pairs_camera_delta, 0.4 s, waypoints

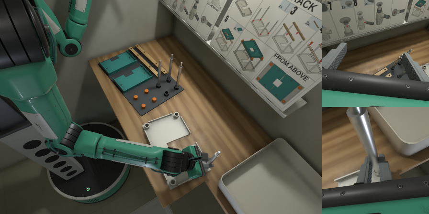R 196 228 744, 77 22 60, 18 82 -54, 15. L -86 -519 792, 85 27 46, 0 86 -50, 110. Base. Camera 1610, 6 -55 -83

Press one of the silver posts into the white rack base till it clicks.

R: position x=+0 y=-2 z=-3 rotation rx=-0.3 ry=-1.3 rz=+0.9 grip=-15 | L: position x=+2 y=+2 z=-2 rotation rx=+0.1 ry=+0.0 rz=+0.0 | base forward=+0 left=+0 turn_left=+0.0
